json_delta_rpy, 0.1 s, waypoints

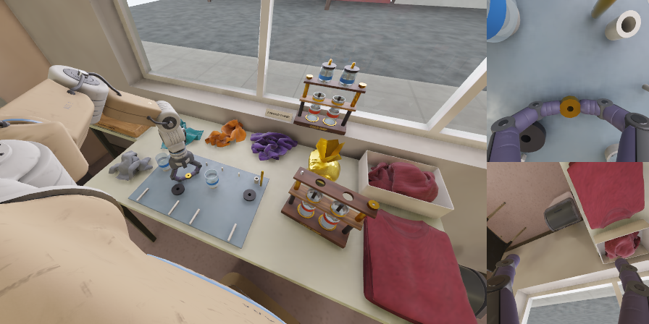R 460 -430 371, 40 -10 -91, 26 97 0, 126, tips 0 -74 146, 0 74 147. L 334 510 5, 1 0 -100, 93 -37 1, 19, tips 0 21 129, 0 -15 129. Base. Head 36 48. Camera 90 47 628, 54 39 -74, 59 -81 0

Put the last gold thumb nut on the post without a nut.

{"right": {"position": {"x": 0.0, "y": -0.7, "z": 0.0}, "rotation": {"roll": 0.2, "pitch": 0.5, "yaw": 0.2}, "thumb": {"thumb_x": 0.0, "thumb_y": 0.1, "thumb_z": 0.0}, "index": {"index_x": 0.0, "index_y": -0.1, "index_z": 0.0}}, "left": {"position": {"x": 1.8, "y": -2.0, "z": 17.1}, "rotation": {"roll": 0.1, "pitch": 0.6, "yaw": -0.5}, "grip": 0.03, "thumb": {"thumb_x": 0.0, "thumb_y": -8.7, "thumb_z": -3.0}, "index": {"index_x": 0.0, "index_y": 12.0, "index_z": -5.0}}, "base": {"forward": -0.2, "left": 1.1, "turn_left": 0.0}, "head": {"pan": -0.7, "tilt": 0.0}}
